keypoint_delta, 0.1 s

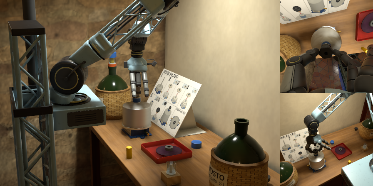R -17 545 1997, -1 100 0, 16 1 -99, 42, tips 0 -35 176, 30 124 157, 0 31 178, -30 123 159. Camera 774, 0 27 96, 100 0 0

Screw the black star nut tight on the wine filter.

R500500500515500484486500516t500510498i500493506m500486496r500492507
